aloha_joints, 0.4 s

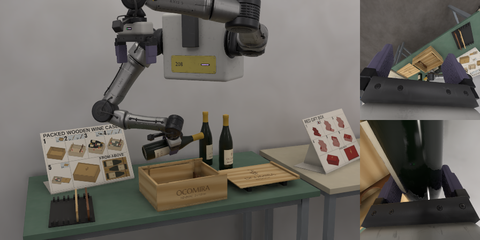R joints 24 33 -111 125 54 -106 144, -13 -191 215, -53 -50 -69, -32 -63 70, 74. L joints 105 22 -91 74 102 -98 52, 607 111 663, 0 0 -100, 0 -100 0, 94. Torso joints 694. Base. Camera 1602 873 748, -83 -52 -21, -52 85 -2
[1.828, 0.386, -1.585, 1.288, 1.777, -1.715, 0.915, 1.00, 0.421, 0.582, -1.932, 2.179, 0.946, -1.851, 2.518, 0.79, 0.694, 0.000, 0.000, 0.000]

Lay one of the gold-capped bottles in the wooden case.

[1.826, 0.386, -1.585, 1.289, 1.777, -1.713, 0.916, 1.00, 0.463, 0.450, -1.969, 2.021, 0.946, -1.887, 2.610, 0.68, 0.695, 0.000, 0.000, 0.000]
